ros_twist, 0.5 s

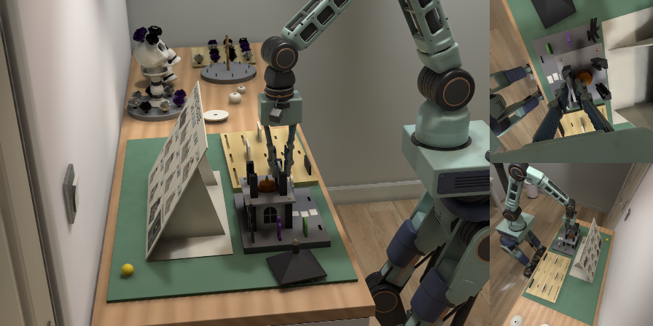R 455 112 157, 0 0 -100, 100 3 0, 18. Base. Camera 637 1653 918, -6 -90 -43, -100 8 -4

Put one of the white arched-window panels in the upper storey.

twist: {linear: {x: -0.001, y: -0.078, z: 0.074}, angular: {x: 0.00, y: 0.00, z: 0.00}}
gripper: {position: 0.018}
cmd_vel: {linear: {x: 0.000, y: 0.000}, angular: {z: 0.000}}
